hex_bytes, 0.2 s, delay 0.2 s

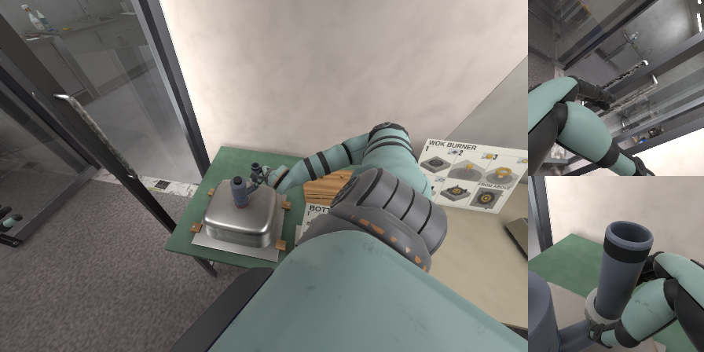R -28 557 455, -54 84 10, 18 1 98, 44, tips 12 11 104, 19 67 105, 4 69 105. L -450 282 149, 32 -10 94, 90 -27 -33, 81, tips 13 10 103, 18 -89 104, 3 -89 105. Base. Head -46 49. Camera 785, 1 76 65, 100 -1 0

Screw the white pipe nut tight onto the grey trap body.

7F28117F45F980BB1CA338107FD8068008008007FF7F17F6802807806800800800000800800800800800800800800800800800800800800
